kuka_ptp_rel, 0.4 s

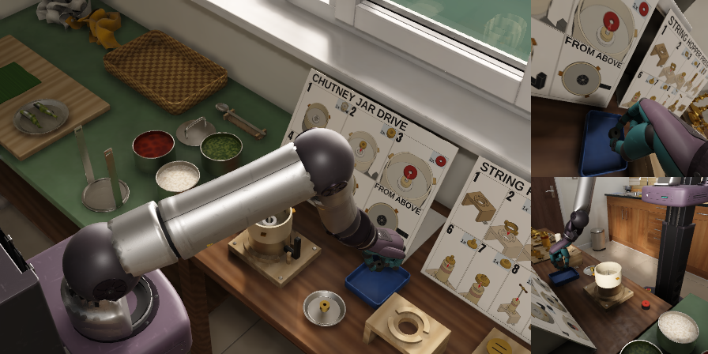R joints 21 74 22 86 50 -28 -55, 640 -64 71, 0 0 -100, 93 -37 0, 8, tips 15 31 124, 16 63 125, 6 44 65, -10 42 58, -21 41 52. Torso joints 821. Base. Camera -172 -655 1313, 45 55 -71, 77 -64 0

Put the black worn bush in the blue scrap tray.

PTP_REL {A1 -0.04, A2 4.71, A3 0.00, A4 -3.22, A5 -3.54, A6 -0.64, A7 2.05}
GRIP(0.0)
